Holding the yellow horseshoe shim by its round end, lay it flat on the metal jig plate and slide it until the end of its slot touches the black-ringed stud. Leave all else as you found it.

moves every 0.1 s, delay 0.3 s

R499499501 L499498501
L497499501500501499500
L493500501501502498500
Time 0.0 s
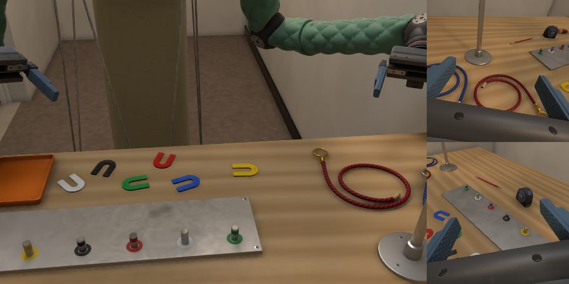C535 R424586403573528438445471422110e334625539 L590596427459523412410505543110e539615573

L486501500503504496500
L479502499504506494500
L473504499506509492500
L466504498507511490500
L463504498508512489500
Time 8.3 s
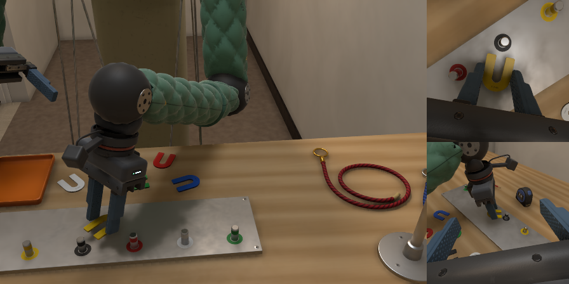C535 R423586403573528438445471422110e334625539 L456627375481595475422500562037e507629495

hold
L500502500e493501501
L500505500e487502504
L499507500e484502506
L499507500e484501506
L500506500e484501505
L500504500e483501504
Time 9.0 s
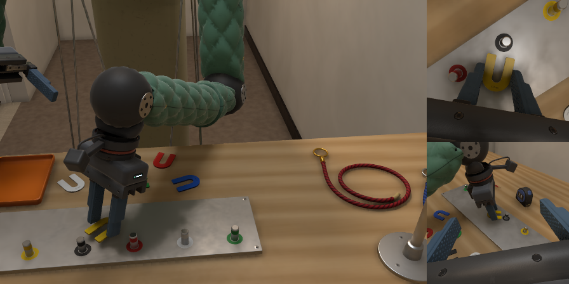C535 R423586403573528438445471422110e334625539 L456629375480595475422500562037e503629497

L499502499e483501502
L498500498e482500500
L497499496e482500498
L495499494e480499496
L494499492e479498494
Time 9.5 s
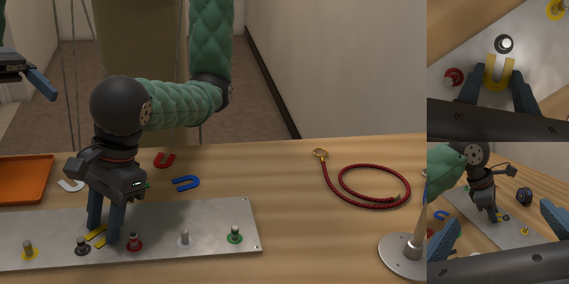C535 R423586403573528438445471422110e334625539 L455631374480595475422500562037e495630499

L493499491e480497493
L492499490
L492499490
L493499491
L495499493
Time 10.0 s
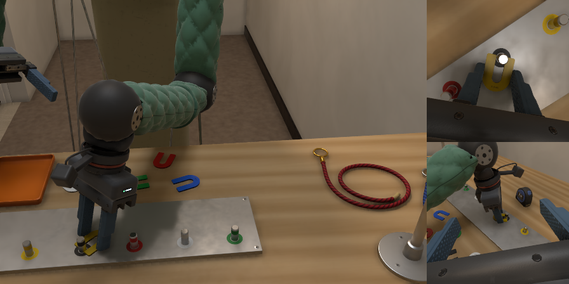C535 R423586403573528438445471422110e334625539 L452631370481595476422500562037e485629497

L496499494
L496499495
L498499497
L499499499
L500499500
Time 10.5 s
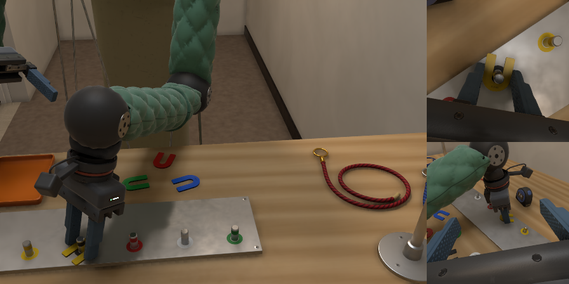C535 R423586402573528438445471422110e334625539 L448631366481595475422500562037e483628493

hold
hold
L500499500499500501521
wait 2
L500499500500500500500
hold
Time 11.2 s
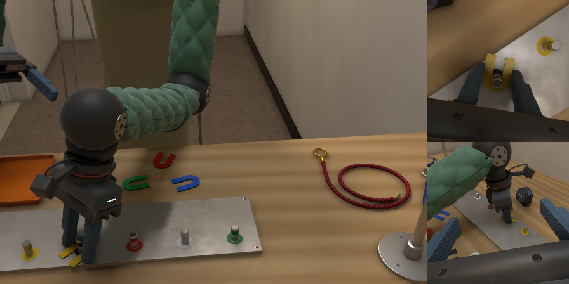C535 R423586403573528438445471422110e334625539 L448631365480595475422500562037e482628493

L501499501
L502496501
L502491502
L503481504
L506470507e501498492
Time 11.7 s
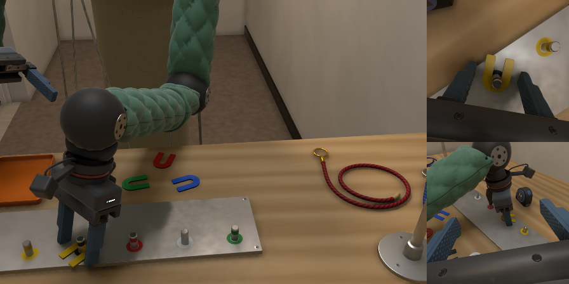C535 R423586402573528438445471422110e334625539 L448631365480595475422500562058e482627493

L509461510499500501500e502498491
L512458514e503499493
L513461516499500501500e502499494
L513467515e502499495
L511477512e502499496
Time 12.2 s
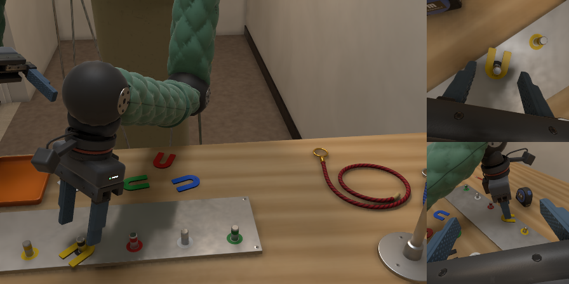C535 R423586403573528438445471422110e334625539 L450618368480594474422500562058e483627491

L508484509e501499497
L505491506e501500498
hold
hold
hold
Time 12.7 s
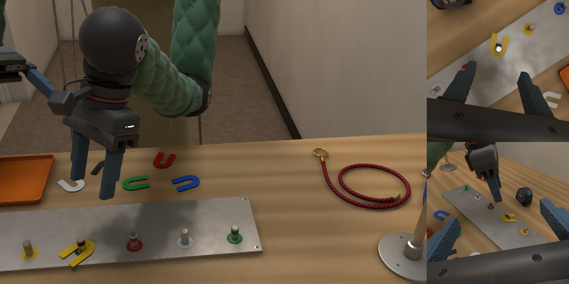C535 R423586403573528438445471422110e334625539 L455606374479594473422500562058e484627490

hold
hold
hold
hold
hold
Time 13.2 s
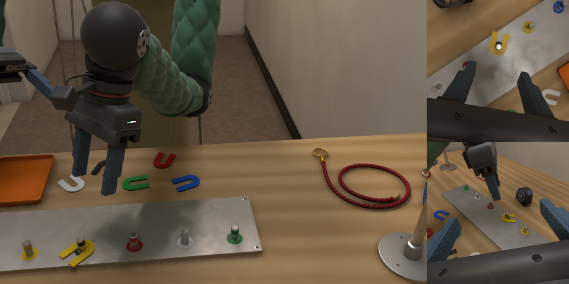C535 R423586402573528438445471422110e334625539 L455605375479594474422500562058e484627490

hold
hold
hold
hold
hold
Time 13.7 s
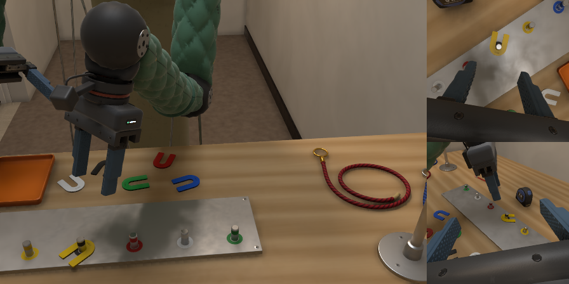C535 R423586403573528438445471422110e334625539 L455605375479594474422500562058e484627490

done
